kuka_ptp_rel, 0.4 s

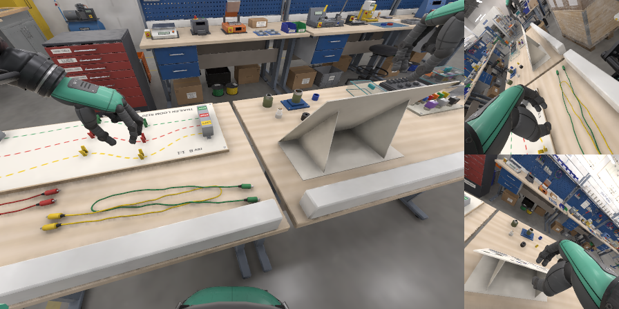R joints 103 80 -69 108 81 -79 27, 492 -367 333, 10 1 -99, 99 0 10, 28, tips 15 25 124, 24 67 126, 6 69 125, -10 40 67, -21 39 60. L joints 38 55 -7 113 95 -99 -33, 413 252 211, 0 0 -100, -31 95 0, 28, tips 15 -25 124, 24 -67 126, 6 -69 125, -10 -40 66, -21 -39 60. Torso joints 296. Base. Head 0 42. Camera 115 0 472, 69 0 -73, 0 -100 0

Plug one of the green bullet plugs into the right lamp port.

R: PTP_REL {A1 0.14, A2 -0.09, A3 0.10, A4 -0.10, A5 0.03, A6 -0.16, A7 -0.03}
R: GRIP(18.4)
R: SET_thumb({thumb_x 0.0, thumb_y 3.1, thumb_z -0.1})
R: SET_index({index_x 0.0, index_y -1.2, index_z -0.2})
R: SET_middle({middle_x 0.0, middle_y -0.8, middle_z -0.2})
R: SET_ring({ring_x 0.2, ring_y -0.4, ring_z -0.9})
R: SET_little({little_x -0.3, little_y 1.0, little_z 0.0})
L: PTP_REL {A1 12.93, A2 -7.88, A3 -20.28, A4 -6.80, A5 4.92, A6 -3.01, A7 -18.27}
L: GRIP(18.4)
L: SET_thumb({thumb_x 0.0, thumb_y -3.1, thumb_z -0.1})
L: SET_index({index_x 0.0, index_y 1.2, index_z -0.2})
L: SET_middle({middle_x 0.0, middle_y 0.8, middle_z -0.2})
L: SET_ring({ring_x 0.1, ring_y -0.2, ring_z 0.1})
L: SET_little({little_x 0.3, little_y -0.7, little_z -2.4})
SET_torso({t1 -1.4})
